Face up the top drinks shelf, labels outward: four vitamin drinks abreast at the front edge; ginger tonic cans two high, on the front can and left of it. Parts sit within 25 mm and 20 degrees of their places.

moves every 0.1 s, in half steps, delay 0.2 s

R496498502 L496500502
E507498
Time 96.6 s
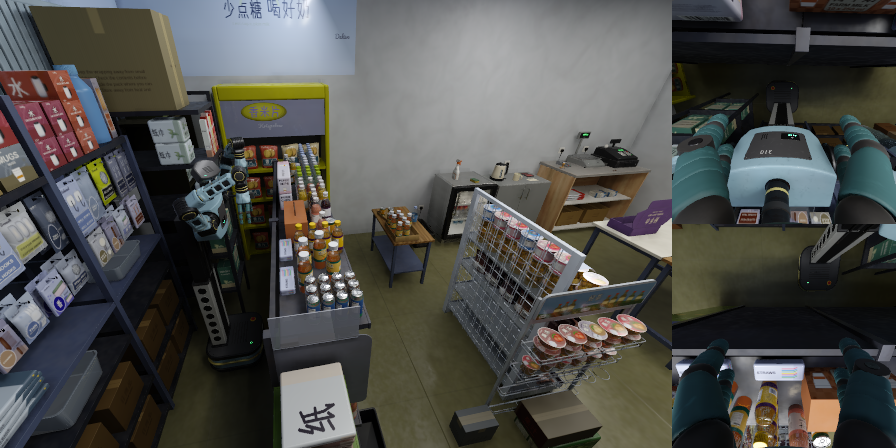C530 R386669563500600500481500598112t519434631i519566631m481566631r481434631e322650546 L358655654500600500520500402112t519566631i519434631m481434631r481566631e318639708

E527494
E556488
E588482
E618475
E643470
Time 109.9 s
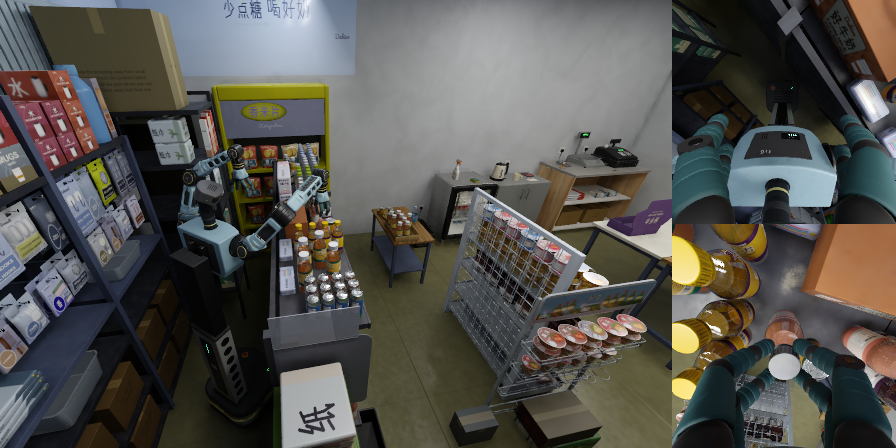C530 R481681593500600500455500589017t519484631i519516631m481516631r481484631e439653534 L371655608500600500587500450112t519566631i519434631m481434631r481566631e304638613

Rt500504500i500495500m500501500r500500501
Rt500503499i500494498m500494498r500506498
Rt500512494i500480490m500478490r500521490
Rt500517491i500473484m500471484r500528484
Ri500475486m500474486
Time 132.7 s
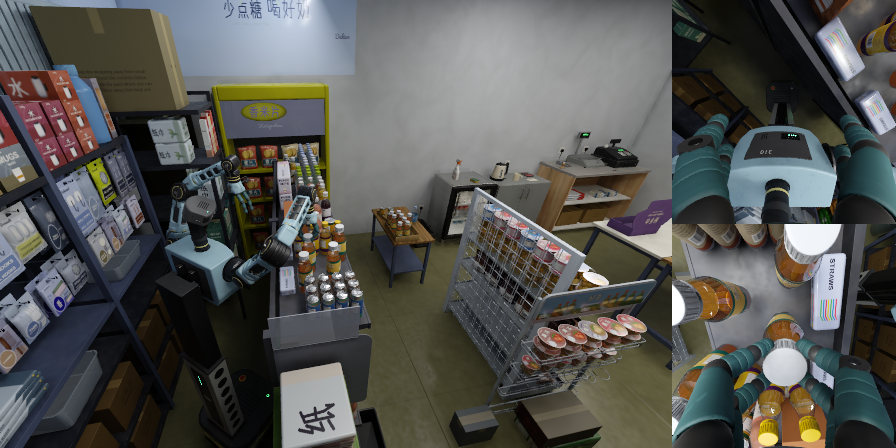C530 R469677526497600497402496479021t519483630i519520630m481519630r481483630e443654463 L380655562500600500587500450112t519566631i519434631m481434631r481566631e313638566

R539494512504384499500e516504527
R543496512504384499500e514500528
R544496515502384500500e514502532
R544496515502384500500
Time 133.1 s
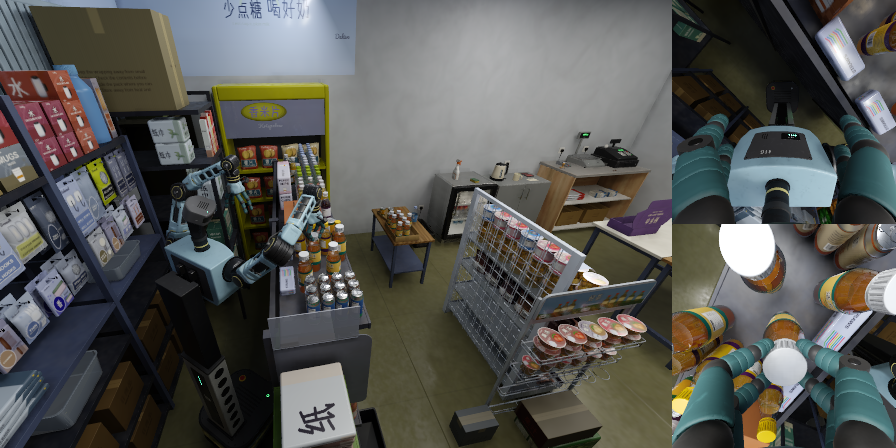C530 R475677528498600498434497425021t519483630i519520630m481519630r481483630e445655466 L379655561500600500587500450112t519566631i519434631m481434631r481566631e312638566

R544496515502384498500e514502532
R547496513504384499500i501465481m501464479r501533481e512502532
R553496514505384497500i501465481m501464479r501533481
R561496515503384496500i501465481m501464479r501533481
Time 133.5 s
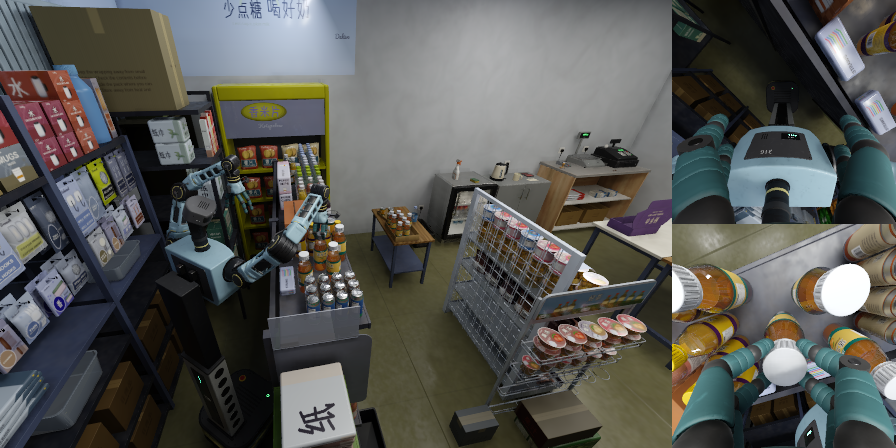C530 R483677531499600498493498400021t519483630i519520630m481519630r481483630e448656472 L380655562500600500587500450112t519566631i519434631m481434631r481566631e312638566

R568498516503384496500i501465480m501464479r501533481
R572500517503384494500i501465480m501464479r501533481
R574500517503386494500i501465480m501464479r501533481
R573500515503390494500i501465480m501464479r501533481
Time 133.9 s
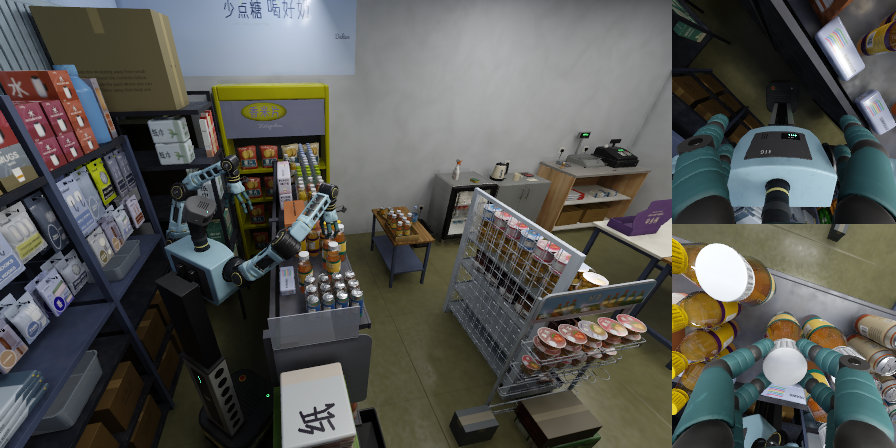C530 R494677533500600500554500416021t519483630i519520630m481519630r481483630e450656478 L379655561500600500587500450112t519566631i519434631m481434631r481566631e312638566

R561504513501406494500i501465480m501464479r501533481
R541508508501430494500t499522490i501465480m501464479r501533481
R521512505501456496500i502465480m502464479r502533481
R506512501i502465480m502464479r502533481
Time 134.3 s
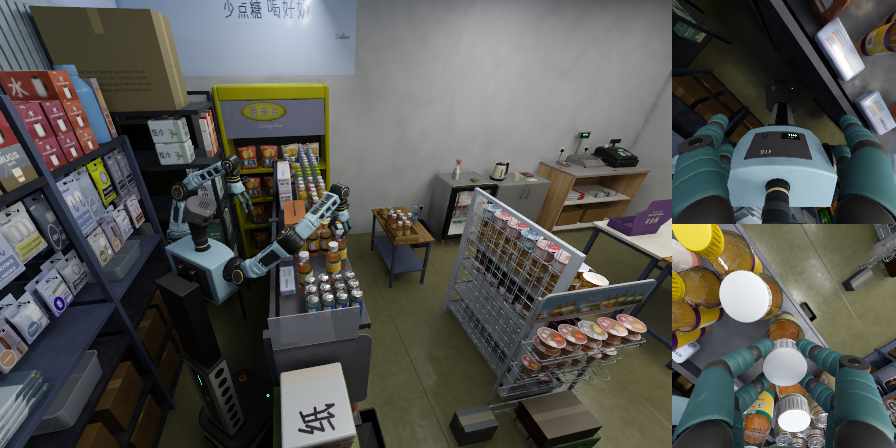C530 R507679536502600502593499463021t519483630i519520630m481519630r481483630e453659491 L380655562500600500587500450112t519566631i519434631m481434631r481566631e312638566

R498508498500490498500i502465480m502464479r502533481
Ri502465480m502464479r502533481
Ri502465480m502464479r502533481
Ri502465480m502464479r502533481
